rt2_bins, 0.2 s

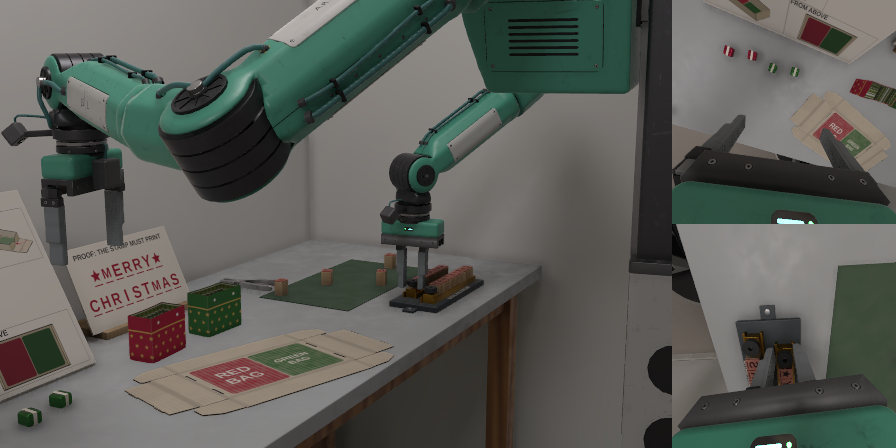R 353 -373 41, 0 0 -100, 100 -4 0, 27. L 593 303 234, 0 0 -100, 0 -100 0, 110. Base. Camera -117 1284 486, 35 -92 -19, -94 -35 -1

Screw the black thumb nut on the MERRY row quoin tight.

0 125 128 128 128 128 203 193 128 128 128 128 128 128 0 128 128 128
